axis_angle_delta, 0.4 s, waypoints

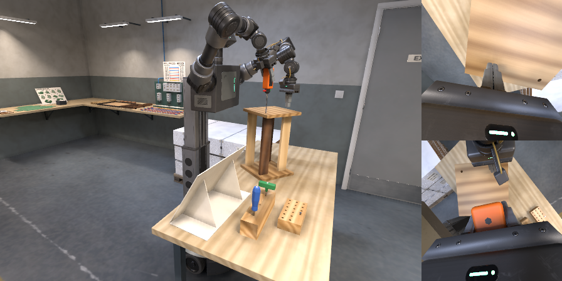R 400 -80 579, 22 39 -90, 89 -46 2, 42. L 489 40 430, 0 -1 -100, -83 56 -1, 0. Base. Camera 745 -1358 636, -46 84 -30, 88 48 1

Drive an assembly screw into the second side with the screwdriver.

right position: 0.2 0.0 -1.8; rotation: 0.11 0.87 -0.48 1.4; gripper: 3.2
left position: 0.3 0.0 -0.1; rotation: 0.00 1.00 -0.01 0.1; gripper: 0.5
base: 0.0 0.0 0.0
